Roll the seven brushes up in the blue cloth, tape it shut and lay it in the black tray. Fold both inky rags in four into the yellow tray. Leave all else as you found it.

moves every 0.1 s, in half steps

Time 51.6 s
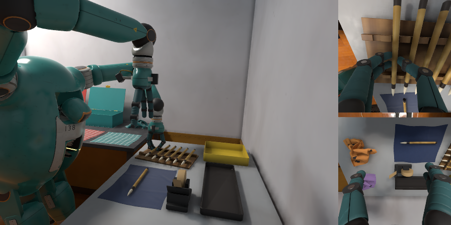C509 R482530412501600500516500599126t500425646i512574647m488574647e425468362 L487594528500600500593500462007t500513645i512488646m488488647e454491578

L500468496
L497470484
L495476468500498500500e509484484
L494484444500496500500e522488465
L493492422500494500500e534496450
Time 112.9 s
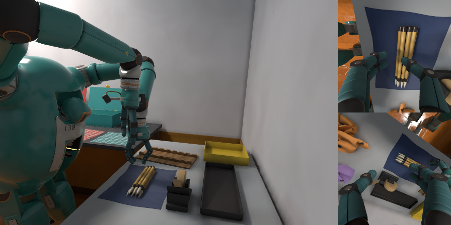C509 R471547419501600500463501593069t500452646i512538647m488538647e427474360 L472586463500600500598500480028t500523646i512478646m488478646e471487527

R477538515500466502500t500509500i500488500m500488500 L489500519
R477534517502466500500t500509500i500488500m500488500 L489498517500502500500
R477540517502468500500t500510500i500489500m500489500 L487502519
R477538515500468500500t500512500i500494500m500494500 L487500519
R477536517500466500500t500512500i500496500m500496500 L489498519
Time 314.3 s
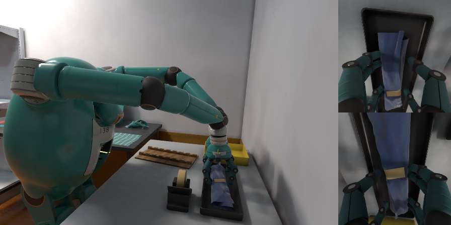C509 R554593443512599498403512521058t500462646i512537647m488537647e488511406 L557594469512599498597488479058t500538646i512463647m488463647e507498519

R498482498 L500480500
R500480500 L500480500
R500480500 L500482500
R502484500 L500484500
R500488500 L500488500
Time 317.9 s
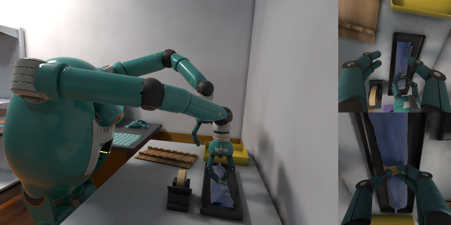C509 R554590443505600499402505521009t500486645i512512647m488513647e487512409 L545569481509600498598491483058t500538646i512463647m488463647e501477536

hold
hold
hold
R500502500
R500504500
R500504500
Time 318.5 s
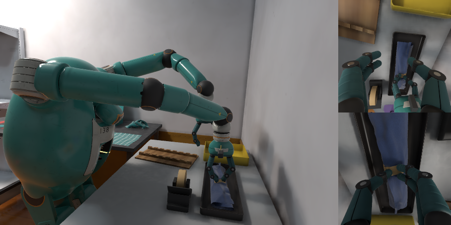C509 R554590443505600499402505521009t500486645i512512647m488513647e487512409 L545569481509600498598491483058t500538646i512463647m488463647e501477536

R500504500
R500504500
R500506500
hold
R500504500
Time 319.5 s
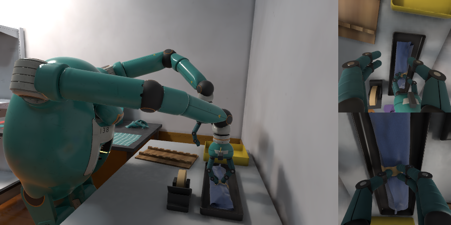C509 R554592443505600499402506521008t500487645i512512647m488513647e487514410 L545569480509600498598491483058t500538646i512463647m488463647e501477536

hold
Rt500500501
hold
hold
hold
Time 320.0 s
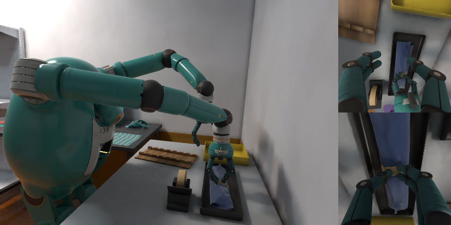C509 R554592443505600499402505521009t500487646i512512647m488513647e487514410 L545569480509600498598491483058t500538646i512463647m488463647e501477536

hold
R498498500t500498500i500501500m500501500
R498492500t500489500i500510500m500509500
R500484500t500480500i500516500m500515500
R500474498t500485500
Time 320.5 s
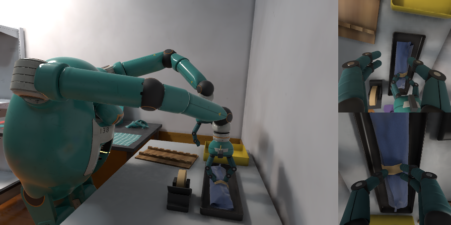C509 R554589443505600499402505521032t500473646i512522647m488522647e487512409 L545569480509600498598491483058t500538646i512463647m488463647e501477536

R498466492t500493500
R495462486500500502500
R495452476502500504500
R492444466502498504500
R488442461500498504500
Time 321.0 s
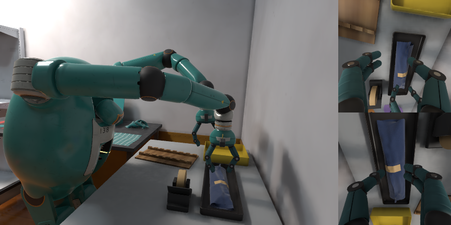C509 R552577437503600500402503520041t500470646i512528647m488528647e488504401 L545569481509600498598491483058t500538646i512463647m488463647e501477536

R486442461500498504500e494454456
R488442461502500504500
R490448464502500504500
R493462472500500504500
R495476484
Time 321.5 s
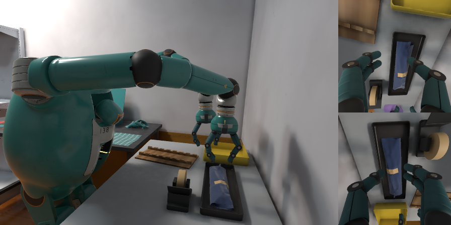C509 R549564428500600500402500520041t500470646i512528647m488528647e486495390 L545569480509600498598491483058t500538646i512463647m488463647e501477536

R498488492
hold
R500500500
hold
E498500
E483498
E455495
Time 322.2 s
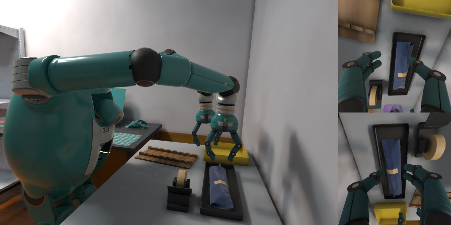C509 R549563428500600500402500520041t500470646i512528647m488528647e485494389 L545569480509600498598491483058t500538646i512463647m488463647e501477536

E420491
E389488
E370486
E366485
E377487
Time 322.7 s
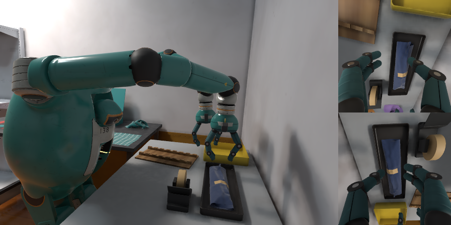C509 R549563428500600500402500520041t500470646i512528647m488528647e485494389 L545569480509600498598491483058t500538646i512463647m488463647e501477536

E403489
E439493
hold
hold
hold
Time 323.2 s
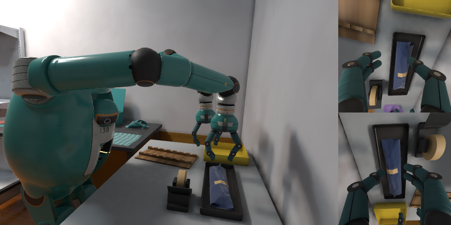C509 R549563428500600500402500520041t500470646i512528647m488528647e485494389 L545569480509600498598491483058t500538646i512463647m488463647e501477536

hold
hold
hold
R495498487
R489498470
R483496447
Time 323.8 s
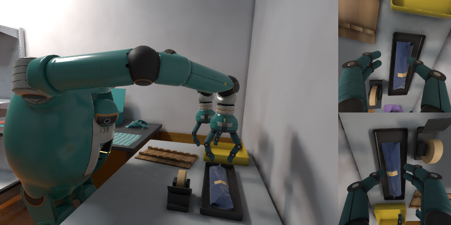C509 R547562424500600500402500520041t500470646i512528647m488528647e484493386 L545569481509600498598491483058t500538646i512463647m488463647e501477536

R476494430e477482435
R470492416e468478427
R468492410e465482424
R466494408e461488427
R466494408e459490430
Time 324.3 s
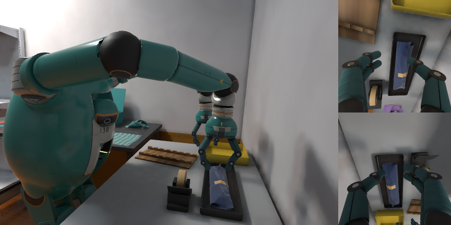C509 R539561400500600500402500520041t500470646i512528647m488528647e476489367 L545569481509600498598491483058t500538646i512463647m488463647e501477536

R468492410e457488436
R469498411e457494443
R472496415e458496449
R474498419e460498455
R474508421e464502461
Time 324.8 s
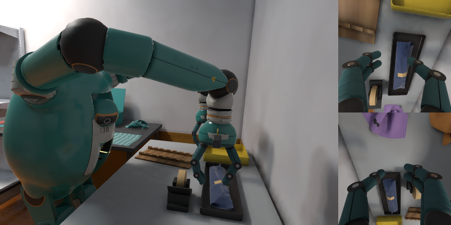C509 R531560377500600500402500520041t500470646i512528647m488528647e464487351 L545569481509600498598491483058t500538646i512463647m488463647e501477536

R479510425e468504466
R481512429e469506471
R481512429e472508473
R482510427e471506475
R481516429e474508477
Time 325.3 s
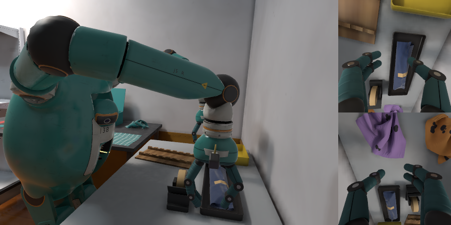C509 R526563357500600500402500520041t500470646i512528647m488528647e455488343 L545569481509600498598491483058t500538646i512463647m488463647e501477536

R483512433
R482510439
R486508454
R492504470
R497502486
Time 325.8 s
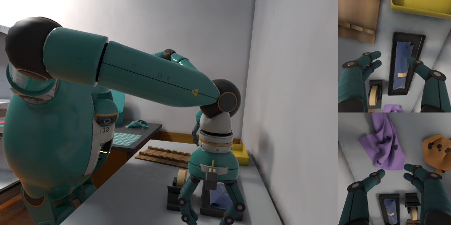C509 R523565345500600500402500520041t500470646i512528647m488528647e450490339 L545569480509600498598491483058t500538646i512463647m488463647e501477536

hold
hold
hold
R501502503500504500500t500506500i500495500m500495500
R501506503500512500500m500494500
R499510504500520500500t500506500i500495500
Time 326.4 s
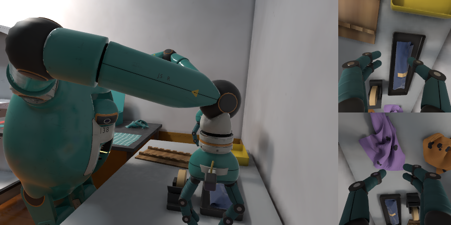C509 R523566345500600500403500524034t500474646i512525647m488524647e450491339 L545569480509600498598491483058t500538646i512463647m488463647e501477536

R498510506500528500500t500505498i500497499m500496499
R498512506500534500500t500501500i500498500m500499500
R498514506500536500500e505498503
R498516506500536500500t500499500e505496503
R500512507500538500500
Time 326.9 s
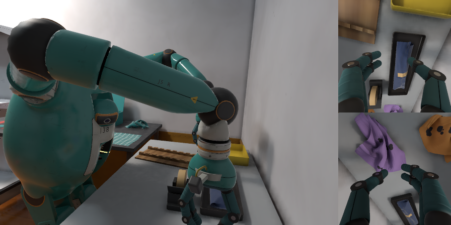C509 R522569346500600500414500552028t500477646i512522647m488522647e450490339 L545569480509600498598491483058t500538646i512463647m488463647e501476536

R498516506499538502500
R498514506500538500500
R498514506500536500500
R498514506500536500500
R500514507500536500500
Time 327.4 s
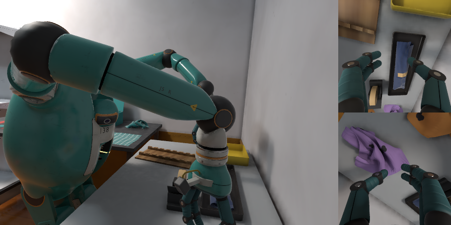C509 R522573348500600500438500578028t500477645i512522647m488522647e451492339 L545569480509600498598491483058t500538646i512463647m488463647e501477536

R500514507500538500500
R498514506500538500500e507498505
R498514506500538500500
R500512507500536500500
R497516508499536502500
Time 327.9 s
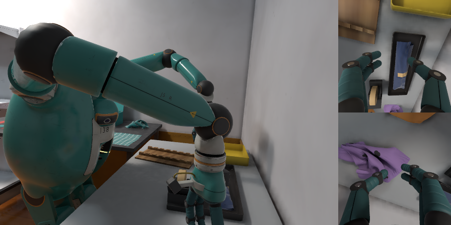C509 R522577350500600500469500595028t500477645i512522647m488522647e452492340 L545569481509600498598491483058t500538646i512463647m488463647e501477536

R500516507500536500500
R500514507500538500500
R498514506500538500500
R498514506500536500500
R498514506500536500500e507498505
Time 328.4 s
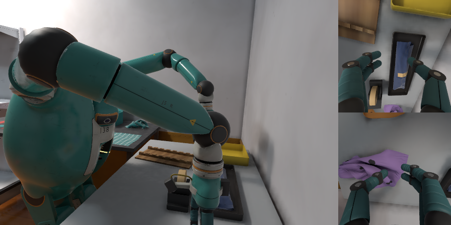C509 R521581352500600500503500600028t500477645i512522647m488522647e453493340 L545569480509600498598491483058t500538646i512463647m488463647e501477536

R498514506500538500500
R500514507500538500500
R500514507500536500500
R498514506500536500500
R498514506500538500500
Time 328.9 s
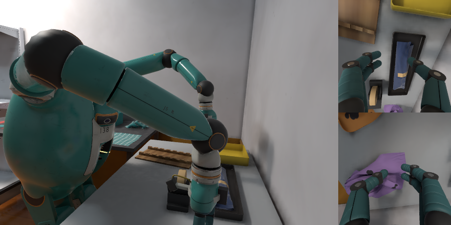C509 R521585354500600500537500593028t500477645i512522647m488522647e455494341 L545569480509600498598491483058t500538646i512463647m488463647e501477536

R498514506500538500500
R498514506500536500500e508498506
R499514509499536502500
R499514509499536502500
R500514507500538500500
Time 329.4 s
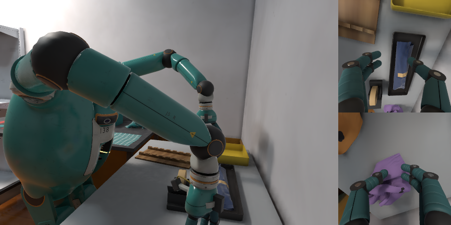C509 R521588355500600500564500577028t500477645i512522647m488522647e457494343 L545569480509600498598491483058t500538646i512463647m488463647e501477536

R499514504500538500500
R498514506500534500500
R498512506500530500500
R499510504500524500500
R501506503500516500500
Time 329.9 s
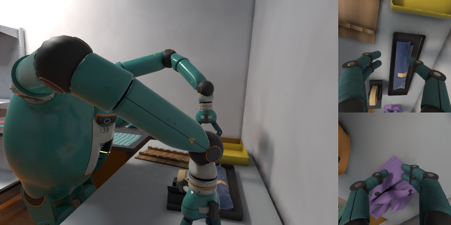C509 R521592357500600500586500552028t500477645i512522647m488522647e458496343 L545569481509600498598491483058t500538646i512463647m488463647e501477536

R499504502500508500500
hold
hold
hold
R501502498
R499506497
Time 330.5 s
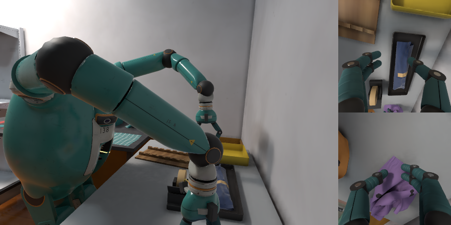C509 R521593357500600500587500549028t500477645i512522647m488522647e458496343 L545569481509600498598491483058t500538646i512463647m488463647e501477536

R499510497
R499514494
R501516496
R501514496
R499512497e505500503
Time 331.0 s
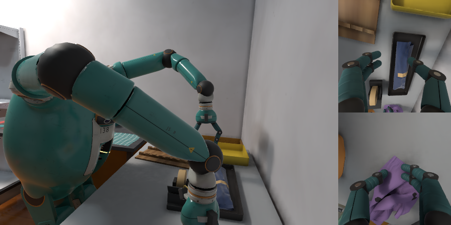C509 R520597356500600500587500549028t500477645i512522647m488522647e458498343 L545569480509600498598491483058t500538646i512463647m488463647e501477536

R500510500
R500506500
R500504500
hold
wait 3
R500504500
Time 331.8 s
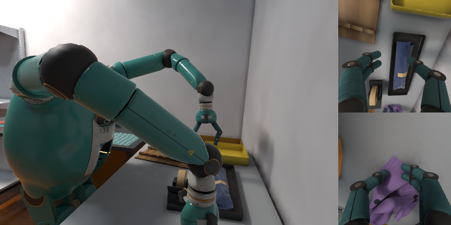C509 R520598356500600500587500549028t500477645i512522647m488522647e459498344 L545569481509600498598491483058t500538646i512463647m488463647e501477536

R500506500
R500508500
Ri500501500m500501500
R498506499
hold
Rt500500501
Ri500502501
Rm500502501
hold
Rt500505500i500496500m500496500
Ri500495500m500495500
Rt500505500
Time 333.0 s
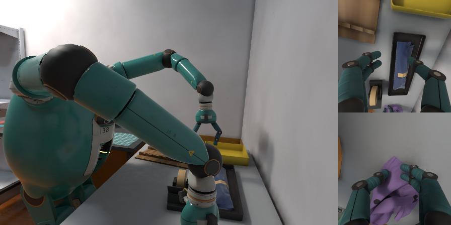C509 R521598356500600500587500549022t500480645i512519646m488519646e459499344 L545569481509600498598491483058t500538646i512463647m488463647e501477536

R498504499t500505500i500495500m500495500
Rt500505500i500496500m500495500
Rt500505500i500495500
R500506500t500505500i500496500m500495500
Rt500504500i500496500m500496500
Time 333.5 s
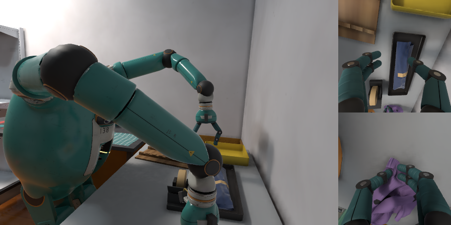C509 R521598356500600500587500549008t500488645i512513646m488513646e459499344 L545569481509600498598491483058t500538646i512463647m488463647e501477536

Rt500504500i500496500m500496500
Rt500504500i500496500m500496500
Rt500504500i500496500m500496500
Rt500504500i500496500m500496500
R497506501t500504500i500496500m500496500
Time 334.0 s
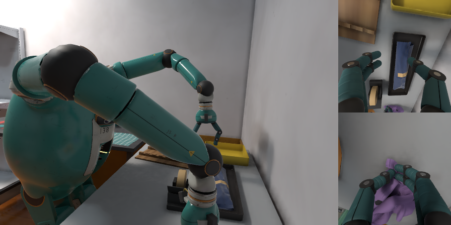C509 R521598356500600500587500549000t500494645i512507646m488507647e459499344 L545569481509600498598491483058t500538646i512463647m488463647e501477536

Rt500504500i500496500m500495500
Rt500500501i500495500
Ri500495500m500499500
Rt500502499i500499499m500497499
Rt500508496i500495497m500493497
R497506501t500514493i500491495m500488495
Rt500517491i500488494m500486493
hold
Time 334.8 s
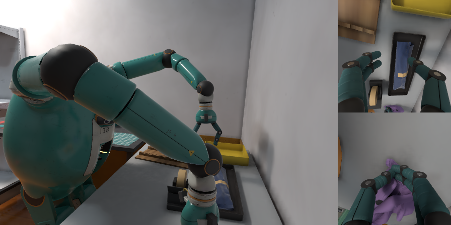C509 R521598356500600500587500549000t500495645i512500644m488507647e459499344 L545569481509600498598491483058t500538646i512463647m488463647e501477536

Rt500516492i500493497m500486494
R498506499
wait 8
R498504499
R498498499
R498494499
R500490500
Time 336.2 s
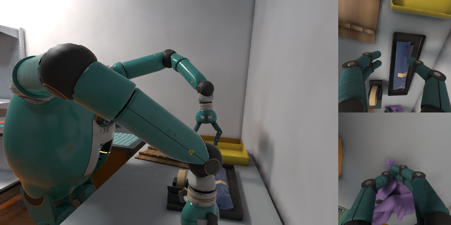C509 R521598356500600500587500549000t500495645i512499644m488507647e459498344 L545569480509600498598491483058t500538646i512463647m488463647e501477536

R501486498
R501482496
R502480494
R502480494
R503478492
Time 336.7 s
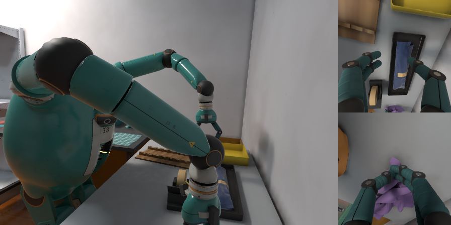C509 R521593355500600500587500549000t500495645i512499644m488507647e457496343 L545569480509600498598491483058t500538646i512463647m488463647e501476536

R501478491
R502480494
R501486496
R502490497
hold
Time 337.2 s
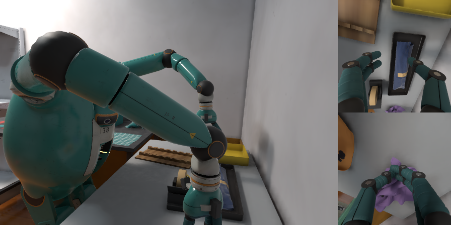C509 R521588353500600500587500549000t500495645i512499644m488507647e456494342 L545569480509600498598491483058t500538646i512463647m488463647e501477536

hold
hold
R499496497
R502488494
R505474489
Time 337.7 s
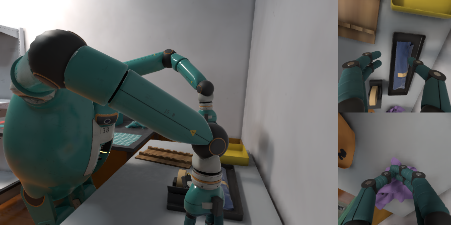C509 R522586352500600500587500549000t500495645i512499644m488507647e456494342 L545569480509600498598491483058t500538646i512463647m488463647e501477536

R506466485
R505460482500498500500e494480501
R506458480
R509456480500498500500
R505458482
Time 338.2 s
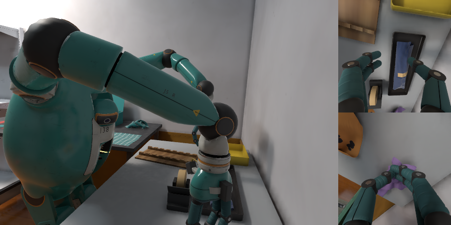C509 R523575347500600500587500550000t500495645i512499644m488507647e454489342 L545569481509600498598491483058t500538646i512463647m488463647e501476536

R506454485500498500500
R504450488500496500500
R500448493500494500500
R498444499500494500500
R495442507499492502500e489470502
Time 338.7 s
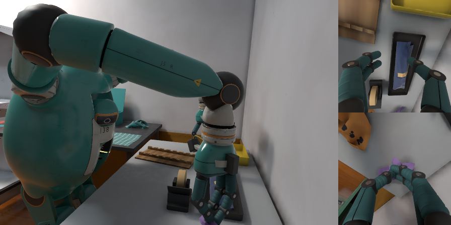C509 R524560345500600500584500554000t500495645i512499644m488507647e451485341 L545569480509600498598491483058t500538646i512463647m488463647e501476536

R494440508499490502500e491470503
R494440508500490500500e487474501
R495438507500492500500e489476502
R493440507500492500500e489476502
R493440507500492500500
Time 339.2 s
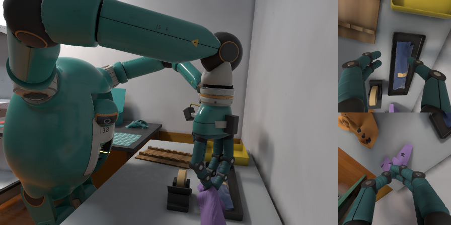C509 R522544347500600500579500561000t500495645i512499644m488507647e448477342 L545569480509600498598491483058t500538646i512463647m488463647e501477536

R493440510500492500500
R494440513500490500500
R490444518500488500500
R490446522502488501500
R486448527502488501500
